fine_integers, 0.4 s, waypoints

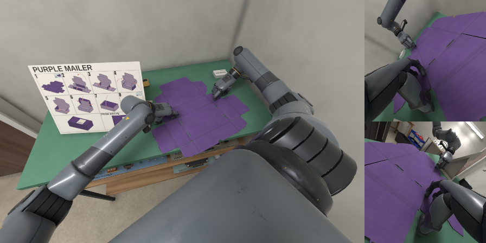R 447 -533 2, 8 9 -99, 10 99 10, 29, tips 17 15 108, 27 77 109, 6 44 75, -13 40 67. L 482 -203 5, 17 -11 -98, 10 99 -9, 29, tips 17 -16 108, 27 -77 109, 6 -44 75, -13 -40 67. Base. Head -35 55. Camera 109 -41 558, 47 -33 -82, -57 -82 0
44699,-53344,243,1526,30582,1519,2873,1728,1537,10764,2678,7741,10885,560,4381,7490,-1312,4038,6673,48202,-20333,521,1427,29585,-1527,2856,1746,-1558,10768,2677,-7725,10878,560,-4402,7490,-1311,-4024,6661,0,0,0,-6093,9605

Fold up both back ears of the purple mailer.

44700,-53341,49,1693,30571,1549,2912,1723,1463,10807,2667,7781,10899,560,4390,7452,-1311,4027,6637,48333,-20326,246,1499,29545,-1494,2914,1741,-1536,10765,2646,-7735,10872,560,-4404,7501,-1302,-4038,6573,-1,0,-4,-6090,9602
